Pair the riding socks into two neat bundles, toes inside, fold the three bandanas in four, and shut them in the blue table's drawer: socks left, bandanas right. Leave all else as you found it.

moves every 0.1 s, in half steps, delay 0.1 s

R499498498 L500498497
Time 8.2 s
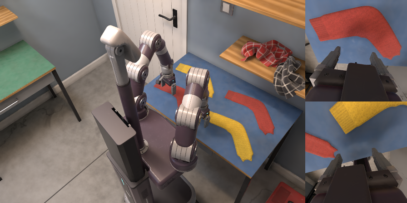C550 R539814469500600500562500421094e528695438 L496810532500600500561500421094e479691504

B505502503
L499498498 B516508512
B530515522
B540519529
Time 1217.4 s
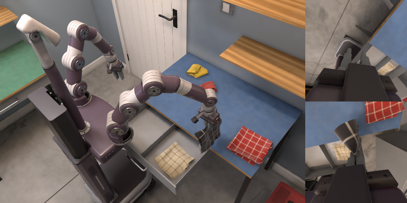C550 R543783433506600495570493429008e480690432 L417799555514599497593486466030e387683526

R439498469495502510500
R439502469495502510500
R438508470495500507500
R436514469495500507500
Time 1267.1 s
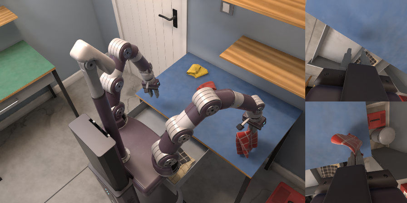C550 R600780426520598507569491429007e532689401 L475799510514599497593486466030e444683481

B479508501
B465513501
B455516501
B449519501
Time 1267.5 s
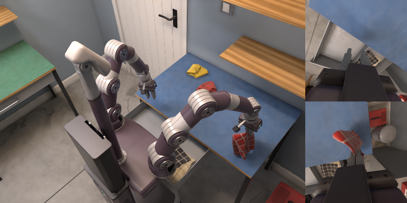C550 R590780422520598507570491429007e518688395 L464799506514599497593486466030e431683475

B449519501
B454517501
B464513501
B478508500
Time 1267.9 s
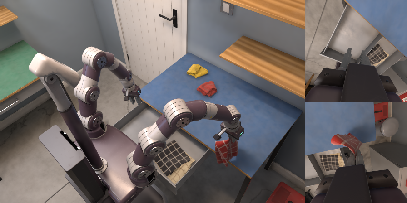C550 R570779414520598508570491429007e503689388 L445798497514599497593486466030e415683468

hold
hold
B500500500
hold
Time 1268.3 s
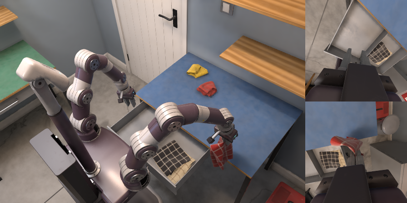C550 R566780412520598508570491429007e498689386 L440799495514599497593486466030e410683466

hold
hold
hold
hold
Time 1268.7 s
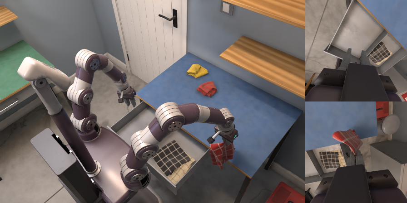C550 R565779411520598508570491429007e498689386 L439799495514599497593486466030e410683466

hold
hold
hold
hold
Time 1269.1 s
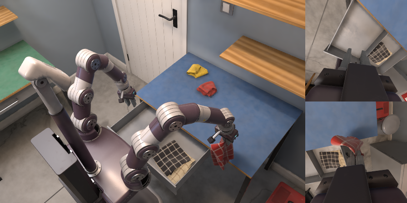C550 R565780411520598508570491429007e498689386 L440799495514599497593486466030e410683466

hold
hold
R484498501499500501500
R469498501
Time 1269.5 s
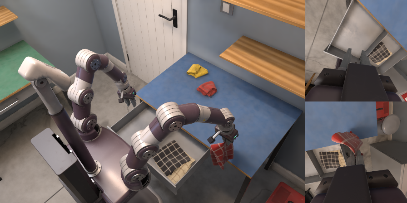C550 R565780411520598507570491429007e497688386 L440799495514599497593486466030e410683466

R455498503498500504500
R445498504498500507500
R442498504497500508500
R442500504495500507500
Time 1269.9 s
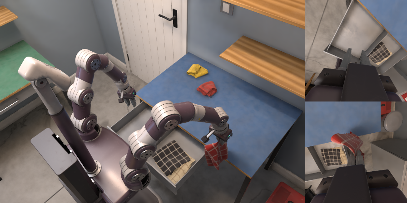C550 R555780412517598506570493429007e491685386 L440799495514599497593486466030e410683466

R443500506495500507500
R443498506497500508500
R443500506497500508500
R443500506497500508500
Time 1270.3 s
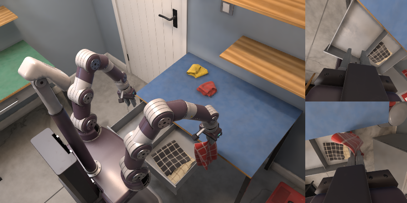C550 R543780414512599503570494429007e485682386 L440799495514599497593486466030e410683466

R443502506497500508500
R442504507494500508500
R440508508492500510500
R437514508494500511500
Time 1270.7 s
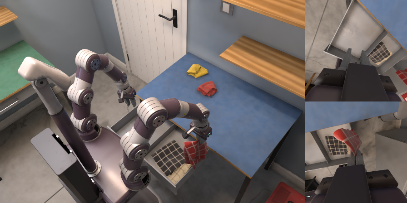C550 R531781415506600499571494429007e480681386 L440799495514599497593486466030e410683466

R440520508495500510500
R447524507495502510500
R462526505495502510500
R474530502495500507500
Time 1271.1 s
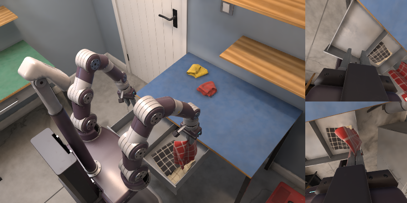C550 R519786417500600494570496429007e479682389 L440799495514599497593486466030e410683466

R483538499
R487544498
R490548498
R493546498
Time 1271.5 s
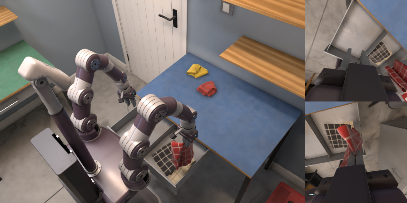C550 R516795417497600492571496429007e483685393 L440799495514599497593486466030e410683466

R496536498
R499524499
R499512499
hold
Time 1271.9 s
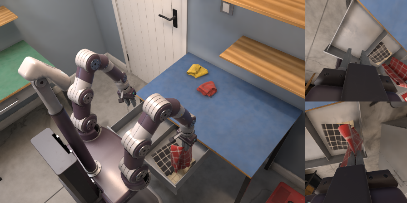C550 R515802417497600492571496429007e487688396 L440799495514599497593486466030e410683466

hold
hold
hold
hold
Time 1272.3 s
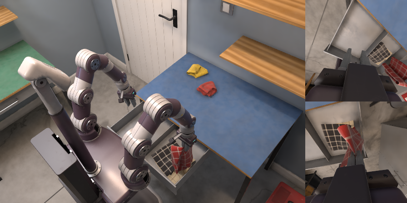C550 R515803417498600492571496429007e486688396 L440799495514599497593486466030e410683466

hold
hold
hold
hold
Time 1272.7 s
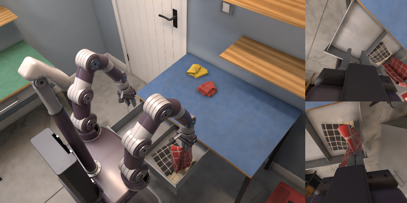C550 R515803417498600493571496429007e486688396 L440799495514599497593486466030e410683466

hold
hold
hold
hold
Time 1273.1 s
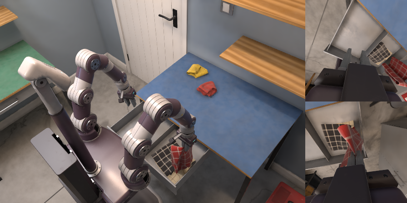C550 R515803417498600493571496429007e486688396 L440799495514599497593486466030e410683466

R502504493
R506512489
R509518486
R508520485
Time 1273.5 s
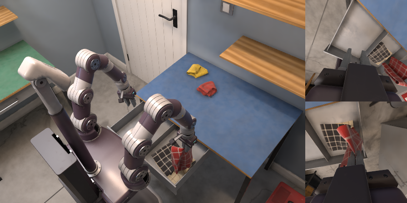C550 R516805416497600493571497429007e489689396 L440799495514599497593486466030e410683466

R504522486
R500524492
R500522497
R496522501
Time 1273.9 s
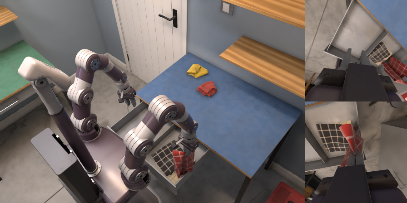C550 R517810414497600493571497429007e492692398 L440799495514599497593486466030e410683466

R490522507
R487522512
R485520513
R485516513
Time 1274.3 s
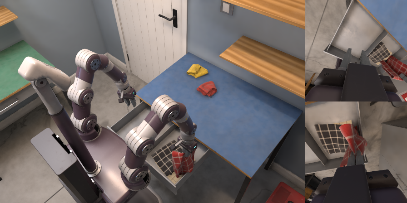C550 R515815416497600492571496429007e493695401 L440799495514599497593486466030e410683466

R484512515
R481512517
R479512516501500501500
R481512517
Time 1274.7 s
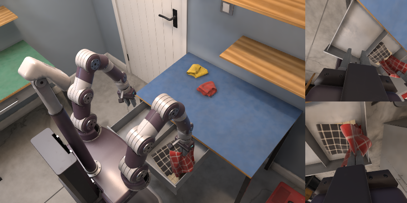C550 R512818419497600492571496429007e493697405 L440799495514599497593486466030e410683466

R481512517500500500500
R482512516497500497500
R484512515494500497500
R484514515494500497500
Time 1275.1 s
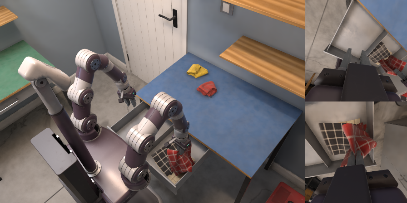C550 R508821423498600491571494429007e491700410 L440799495514599497593486466030e410683466

R484514515494500497500
R484514515494500497500
R484512512494500497500
R487512509494500497500
